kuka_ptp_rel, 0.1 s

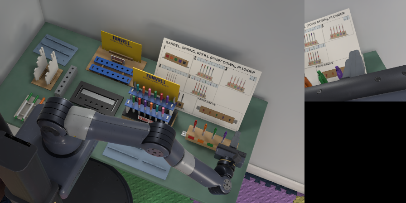R joints 82 88 41 94 85 51, 363 -597 160, 100 2 0, 2 -100 0, 0. Torso joints 572. Base. Camera -488 -543 1689, 48 17 -86, 41 -91 4

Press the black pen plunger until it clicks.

PTP_REL {A1 0.06, A2 -0.53, A3 0.42, A4 -0.04, A5 0.04, A6 0.10}
